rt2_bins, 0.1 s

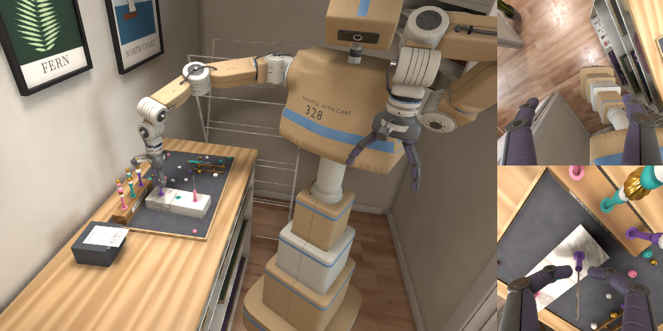R 452 -480 97, 0 0 -100, -31 -95 0, 20, tips 0 -19 130, 0 18 130. L 333 237 426, 0 0 -100, 0 -100 0, 126, tips 0 75 146, 0 -74 147. Base. Camera 978 363 806, -66 -52 -54, -64 77 4

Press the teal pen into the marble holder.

0 128 128 133 128 128 128 214 128 128 128 128 128 128 128 128 128 128 128 128 0 128 128 128 128 128 128 128 128 128
